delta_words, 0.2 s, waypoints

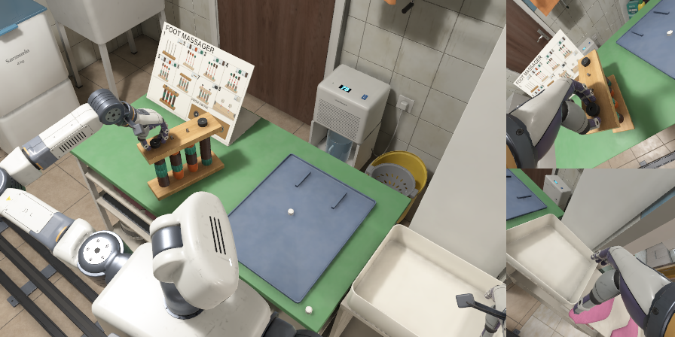R 484 914 371, 0 100 0, 48 0 88, 96, tips 15 -12 123, 21 106 124, 4 106 125, -13 107 122, -28 104 102. L -286 969 925, -1 100 -1, -69 -1 -72, 33, tips 15 -23 124, 24 -71 126, 6 -71 125, -10 -39 64, -21 -38 57. Base. Camera 1186, 0 76 65, 100 0 0

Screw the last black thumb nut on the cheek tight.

R right 1 tipaway 0 L right 1 away 1 ccw 27 close 1t500500500i500501500m500501500r500499502l500500502 B500500500
